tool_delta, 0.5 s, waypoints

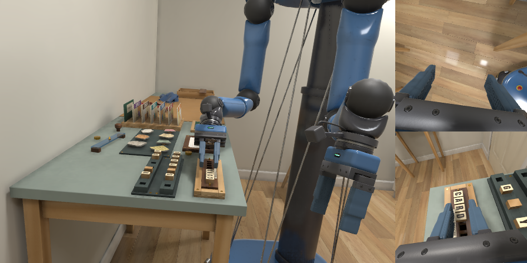R 52 286 771, -2 58 -81, -100 1 3, 30. L 267 263 473, -23 95 -23, -5 23 97, 94. Base. Camera 348, 2 25 97, 100 -7 0

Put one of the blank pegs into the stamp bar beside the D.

R509594506500500500506 L500500500 B500500500
